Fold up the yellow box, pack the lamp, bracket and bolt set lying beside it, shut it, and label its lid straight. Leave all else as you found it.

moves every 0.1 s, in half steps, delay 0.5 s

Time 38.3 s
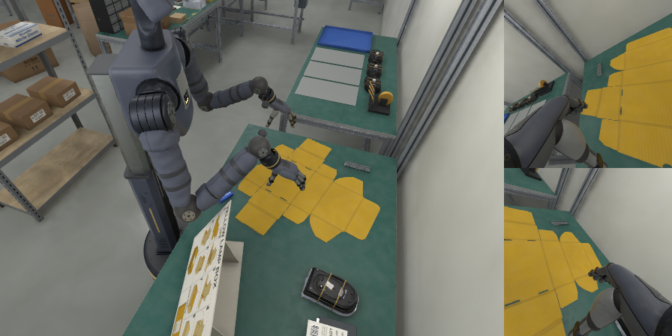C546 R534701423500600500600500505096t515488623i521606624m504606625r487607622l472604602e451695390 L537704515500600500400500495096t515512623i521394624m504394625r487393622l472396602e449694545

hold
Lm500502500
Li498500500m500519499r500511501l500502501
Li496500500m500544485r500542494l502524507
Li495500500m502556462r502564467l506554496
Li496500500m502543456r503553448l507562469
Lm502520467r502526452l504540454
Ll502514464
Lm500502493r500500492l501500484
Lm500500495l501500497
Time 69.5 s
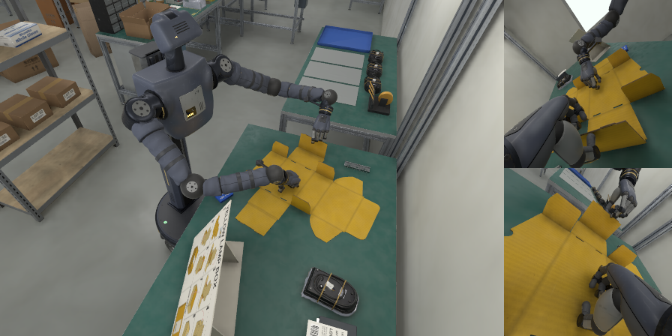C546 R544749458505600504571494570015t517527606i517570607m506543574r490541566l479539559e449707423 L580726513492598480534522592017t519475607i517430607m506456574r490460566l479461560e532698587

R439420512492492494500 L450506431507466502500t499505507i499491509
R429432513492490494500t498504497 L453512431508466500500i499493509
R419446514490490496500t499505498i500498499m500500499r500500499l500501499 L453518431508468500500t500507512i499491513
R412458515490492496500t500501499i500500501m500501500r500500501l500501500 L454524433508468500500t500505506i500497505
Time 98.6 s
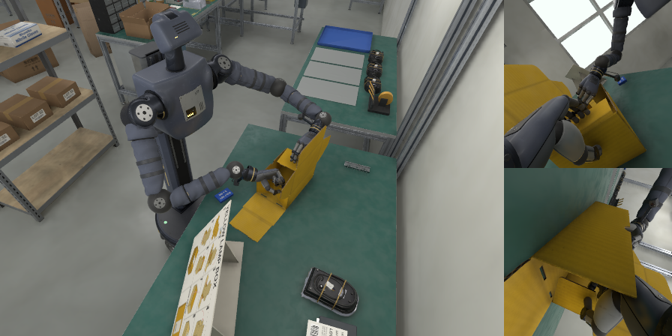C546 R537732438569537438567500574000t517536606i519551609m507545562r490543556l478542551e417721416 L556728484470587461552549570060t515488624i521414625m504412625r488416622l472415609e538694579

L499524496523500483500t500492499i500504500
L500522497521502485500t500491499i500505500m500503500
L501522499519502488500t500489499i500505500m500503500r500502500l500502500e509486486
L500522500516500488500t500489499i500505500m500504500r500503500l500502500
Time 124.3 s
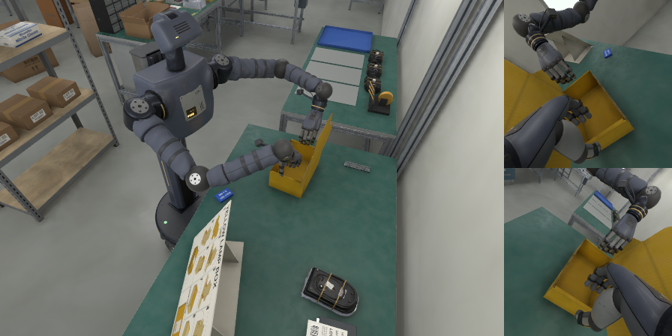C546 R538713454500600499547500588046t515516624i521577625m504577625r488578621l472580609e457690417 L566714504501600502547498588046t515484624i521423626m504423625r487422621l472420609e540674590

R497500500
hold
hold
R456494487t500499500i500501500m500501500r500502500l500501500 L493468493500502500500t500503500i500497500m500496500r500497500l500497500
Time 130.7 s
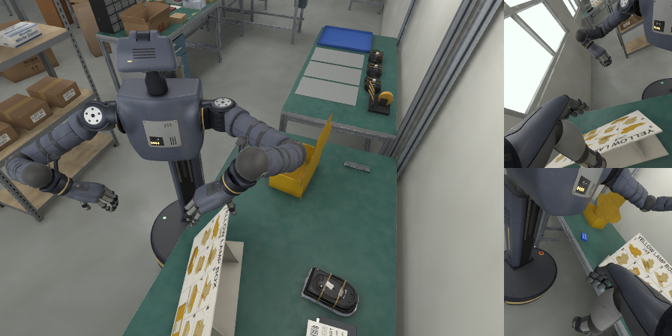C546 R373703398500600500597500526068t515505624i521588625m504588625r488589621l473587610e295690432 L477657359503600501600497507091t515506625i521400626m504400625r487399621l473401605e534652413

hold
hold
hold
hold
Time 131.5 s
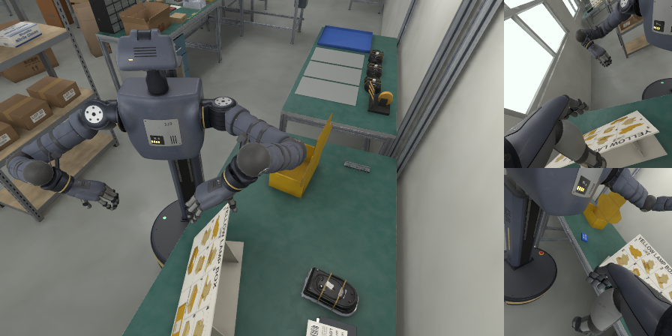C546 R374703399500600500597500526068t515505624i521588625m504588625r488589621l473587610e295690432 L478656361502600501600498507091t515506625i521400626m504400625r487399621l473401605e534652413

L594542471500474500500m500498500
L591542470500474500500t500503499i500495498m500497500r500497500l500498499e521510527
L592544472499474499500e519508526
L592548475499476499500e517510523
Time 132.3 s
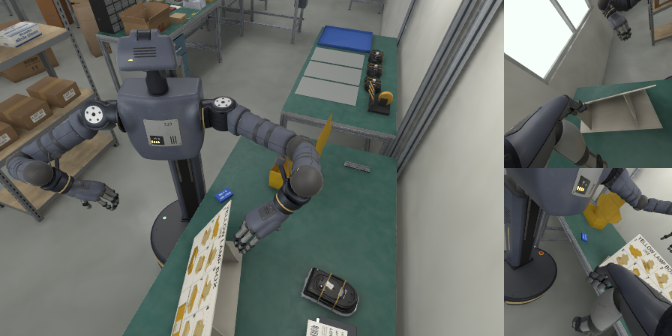C546 R373703399500600500597500526068t515505624i521588625m504588625r488589621l473587610e295690432 L510670350501600501593498537096t515510623i521400626m503395625r487394621l472397603e543658423

L585562484499474499500i500496498
L582564487499474499500t500501499
L581566489499474499500t500501499i500494497m500498499r500498499l500496498
L578570491500474500500t500499501i500496498m500500501r501500500l499496497
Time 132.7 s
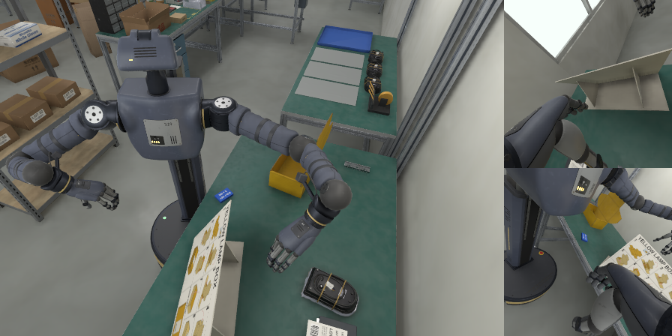C546 R374703399500600500597500526068t515505624i521588625m504588625r488589621l473587610e295690432 L530682344501600501584499555096t515513623i521396625m504393625r487393621l472398603e546661427

L574576496500474500500t500502499i500493496m500497498r500497499l500495497
L571578498499474499500t500500501i500497499m500501501r500501501l500498498
L568582504499474499500t500505497i500490495m500497497r500496498l500495497
L559578507499476499500
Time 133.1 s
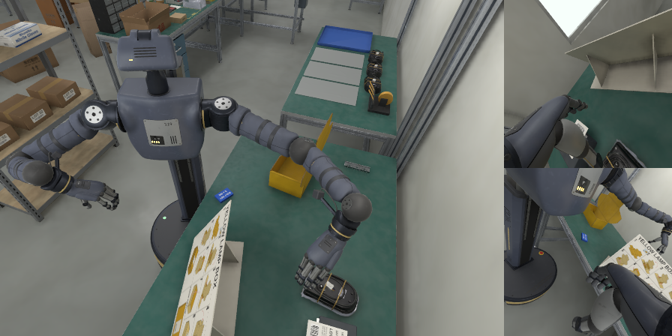C546 R374703399500600500597500526068t515505624i521588625m504588625r488589621l473587610e295690432 L549696341500600501571499570096t515516621i521395624m504390624r487390620l473397603e546665428

L535548505499486499500m500497498
L510516502t503501499
hold
hold
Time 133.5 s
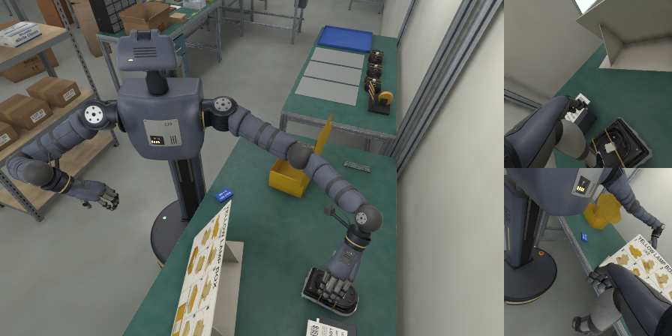C546 R374703399500600500597500526068t515505624i521588625m504588625r488589621l473587610e295690432 L566713340500600501556500583096t515516621i521392623m504389623r487389619l472393600e545669427

Lt498500500
hold
L501500499
L501500499
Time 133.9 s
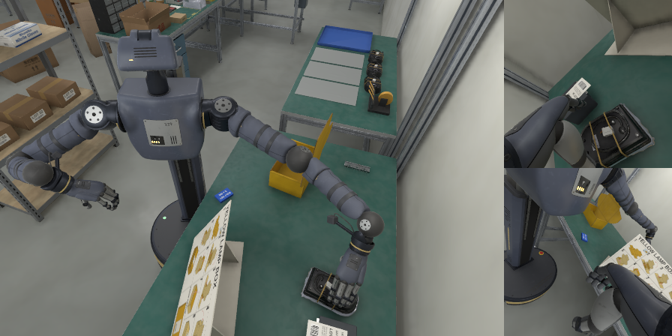C546 R374703399500600500597500526068t515505624i521588625m504588625r488589621l473587610e295690432 L572722341500600500548500588096t516520619i521388622m504386621r487385617l472389597e544673427

hold
hold
L503526500
L503550500500502500500
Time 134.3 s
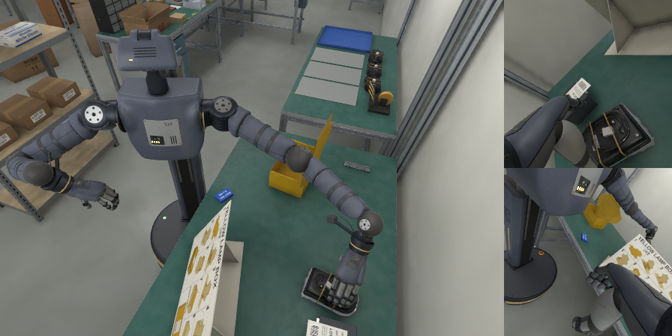C546 R374703399500600500597500526068t515505624i521588625m504588625r488589621l473587610e295690432 L572722341500600500548500588096t516520619i521388622m504386621r487385617l472389597e544673427

L500560500
L500556500
L500544500
L500532500
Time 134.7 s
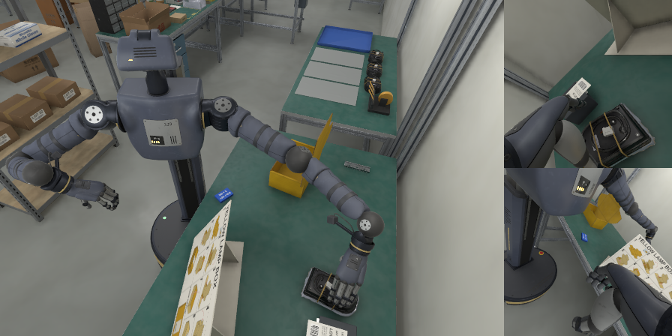C546 R374703399500600500597500526068t515505624i521588625m504588625r488589621l473587610e295690432 L572722341501600500548500588096t515520619i521388622m504386621r487385617l472389597e544673426

L500516500
hold
L501500501
Lt500496502i500507503m500504502r500505503l500503502
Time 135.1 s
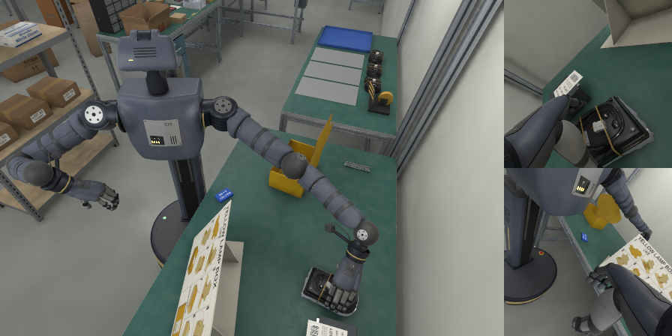C546 R374703399500600500597500526068t515505624i521588625m504588625r488589621l473587610e295690432 L573735341500600500549500587096t515520619i521388622m504386621r487385617l472389597e540676422

L500500500t500495503i500511504m500505503l500504503
Lm500505503r500506503l500504503
Lt500496502m500505502r500506502l500504503
Lt500496502i500505500m500505502r500505501l500506504
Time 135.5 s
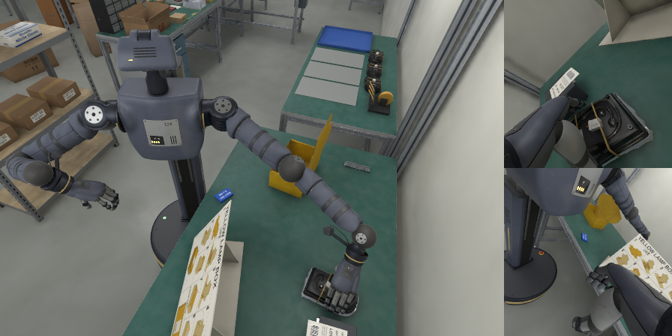C546 R374703399500600500597500526068t515505624i521588625m504588625r488589621l473587610e295690432 L573738341500600500549500587096t515520619i521388622m504386621r487385617l472389597e538677420

Lt500495502i500505500m500505501r500504501
Lm500504501r500506501l500504502
Lt500496501i501499500m500505500r500506500l500504502
Lm500505500r500505500
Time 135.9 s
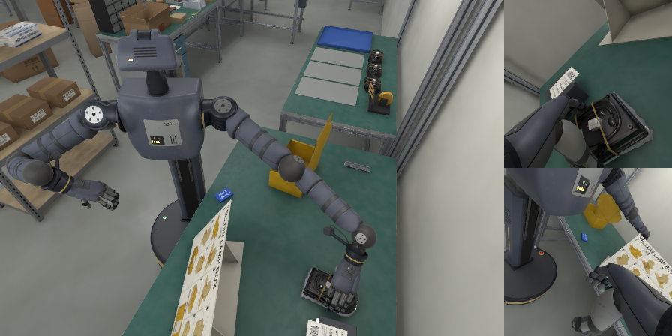C546 R374703399500600500597500526068t515505624i521588625m504588625r488589621l473587610e295690432 L573738341500600500549500587096t515515622i521398625m504391624r488391620l472393600e538677420

Lt500496501m500505500r500504500l500498499
Lt500493501i500499500m500505500r500505500
Lm500505500r500505500l500498499
Lt500499500m500501500r500505500
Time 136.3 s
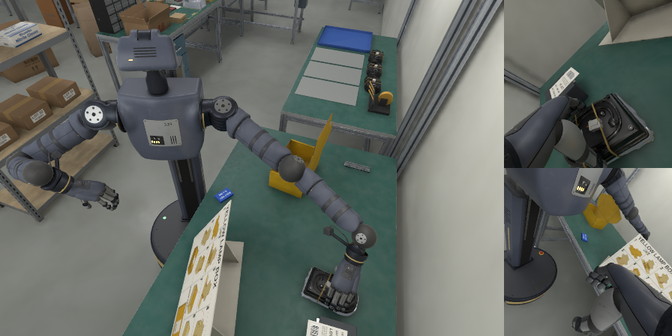C546 R374703399500600500597500526068t515505624i521588625m504588625r488589621l473587610e295690432 L573738341500600500549500587096t515510624i521403625m504397625r488397622l472399604e538677420

Lt500488502i499507501m500504500r500502500l500507503
Lt500473502i499515502m500507500r500504500l500508504
Lt501461501i499520502m500510500r500505501
Lm500511500
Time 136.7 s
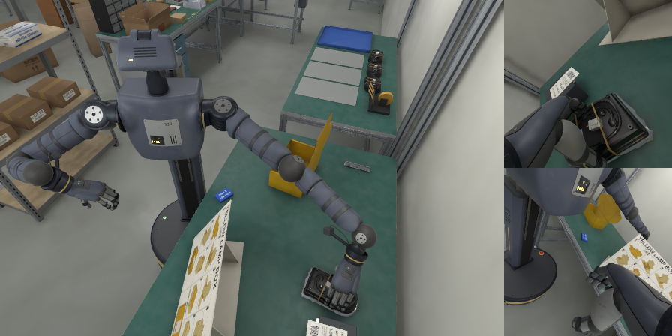C546 R374703399500600500597500526068t515505624i521588625m504588625r488589621l473587610e295690432 L573738341500600500549500587090t515506624i521400625m504402625r488404622l472398604e538677420

Lt500464499i500520501m500512500r500506501
Lr500506500
Lt499465499
hold
L500498500
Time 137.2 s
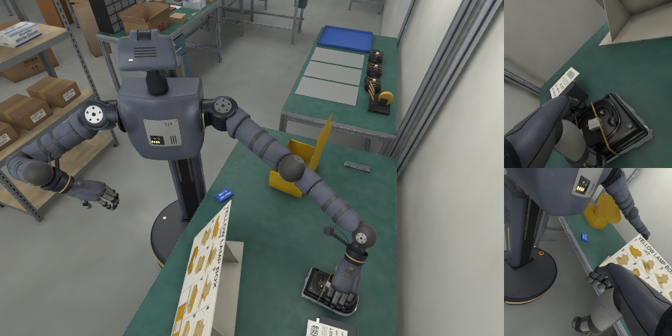C546 R374703399500600500597500526068t515505624i521588625m504588625r488589621l473587610e295690432 L573738341500600500549500587086t516503625i521402626m504403625r487405621l472405607e538677420

L500482500
L500460497
L499434487
L496412476500498500500
L489402463500490500500
L482400456500482500500
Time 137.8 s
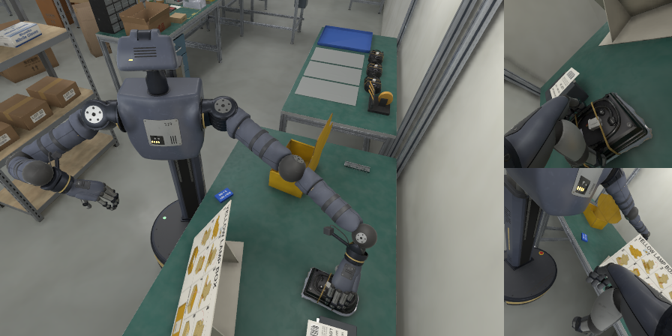C546 R374703399500600500597500526068t515505624i521588625m504588625r488589621l473587610e295690432 L573738341500600500549500587085t516502625i521403625m504403625r487405621l472406607e538677420

L478400457500478500500e503456500
L471398464500474500500t498466500m501512500r501507501e515460513
L464398477500474500500e522470526
L456398484499474501500e521472527
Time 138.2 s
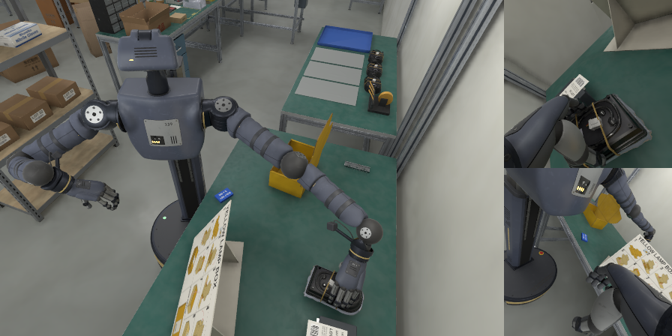C546 R374703399500600500597500526068t515505624i521588625m504588625r488589621l473587610e295690432 L573725338500600500548500588084t515502625i521403625m504403625r487405621l472406607e538671419

L453400495499474501500
L450400503500474500500t500465499r501506500
L447402512500474500500
L443404519499474501500
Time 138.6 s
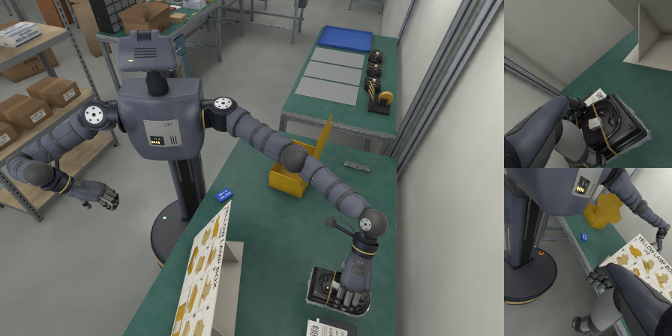C546 R374703399500600500597500526068t515505624i521588625m504588625r488589621l473587610e295690432 L568703329500600501533499594084t515502625i521403625m504403625r487405621l472406607e539662418

L442408526499472501500
L442408529501474501500e501462510
L443410533501474501500
L441412537500474500500
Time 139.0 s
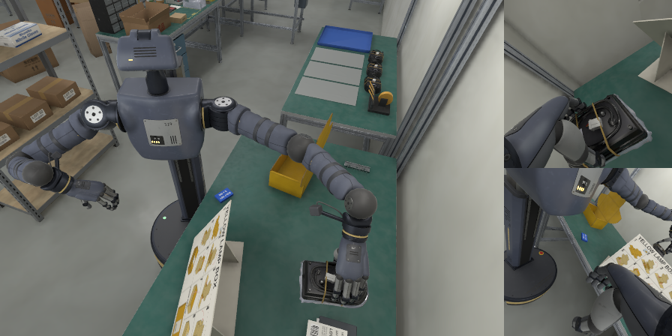C546 R374703399500600500597500526068t515505624i521588625m504588625r488589621l473587610e295689432 L558682327501600500514500599084t514502625i521404626m504403625r488405622l472406607e543656424

L440414541500474500500
L444420540501476501500
L466450525501486501500
Lt501466500
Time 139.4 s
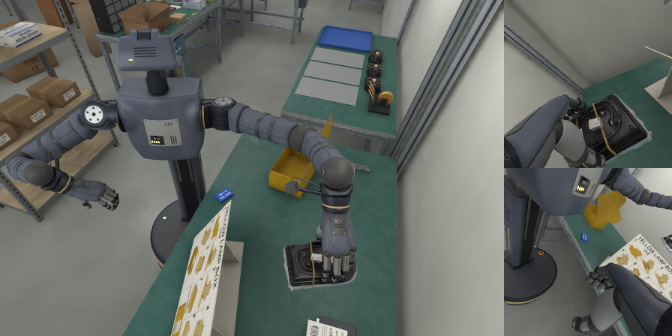C546 R374703399500600500597500526068t515505624i521588625m504588625r488589621l473587610e295690432 L545661332500600500494500600084t514502625i521403625m504403625r488404622l472406607e545649427

hold
L501500499
B499500501
B493500507
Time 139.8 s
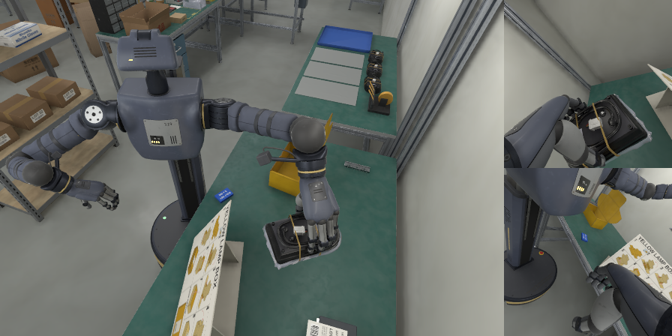C546 R374703399500600500597500526068t515505624i521588625m504588625r488589621l473587610e295690432 L533643341500600500474500597084t514502625i521403625m504403625r488404621l472406607e544641427

B482500518
B470499533
L505494514 B458498546
R504496510 L507494516497498500500 B449497554
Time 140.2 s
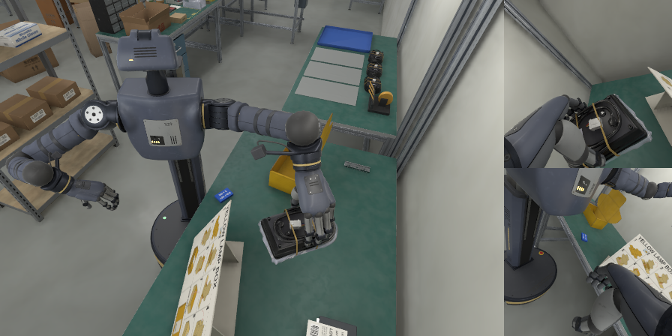C546 R374703399500600500597500526068t515505624i521588625m504588625r488589621l473587610e295690432 L532641342500600500472500596084t515502625i521404626m504403625r488405621l472406607e543640427

L501494510 B443497559
R499498501 B439496562
L496496501 B438496563
L497496503 B440496560
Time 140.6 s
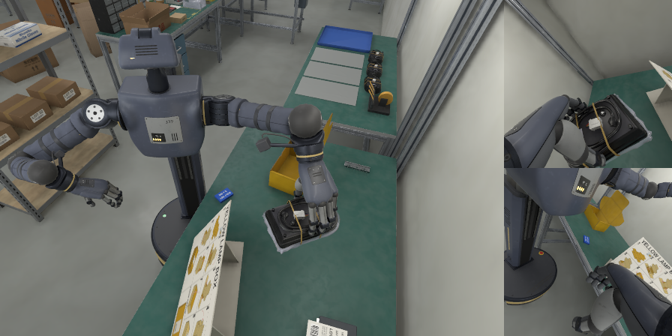C546 R377703403500600500595500530068t515505624i521588625m504588625r488589621l473587610e298690433 L537642353500600501468499595084t515502625i521403625m504403625r488405621l472406607e545640440

B445497555
B453497547
B462498538
R497504494 L499500490 B473498525
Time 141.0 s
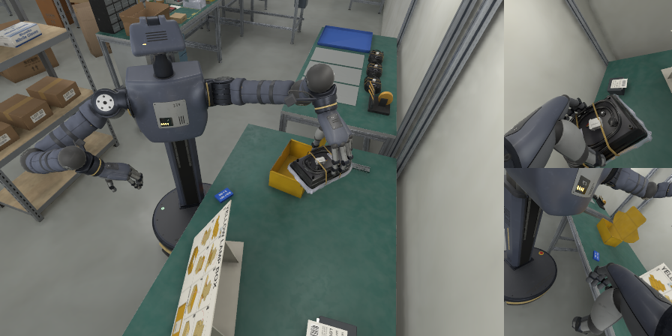C546 R390703422500600500588500547068t515505624i521588625m504588625r488589621l473587610e306690437 L556641402500600500451500587084t515502625i521404626m504403625r488405621l472406607e548640488

L499500490t502466500m500512500r500507501 B486499512
R499502496 L499500490
hold
hold
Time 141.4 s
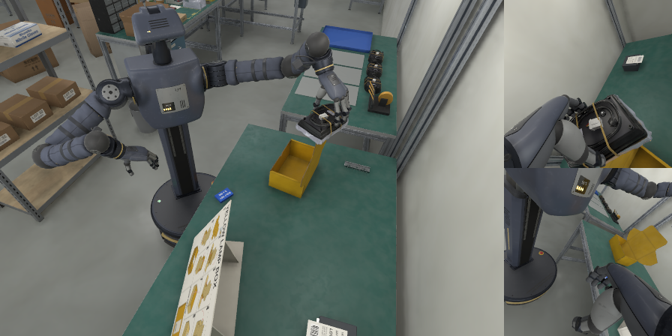C546 R398702443500600499579501562068t515505624i521588625m504588625r488589621l473587610e313690442 L566641453500600499437501577084t515502625i521404626m504403625r488405621l472406607e543641535

hold
Lt499466499r501505500
hold
hold
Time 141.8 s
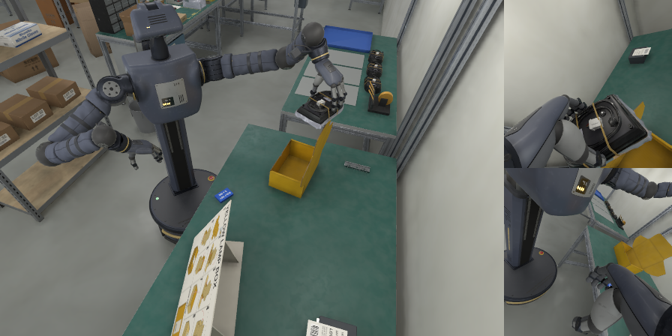C546 R399703450500600499576500565068t515505624i521588625m504588625r488589621l473587610e314690444 L566640467501600499433501574084t516502625i521404626m504404626r487405622l472406607e540640548

hold
L466510525500490500500
L434524550500482500500t498467499r500506500
L433542554500478500500
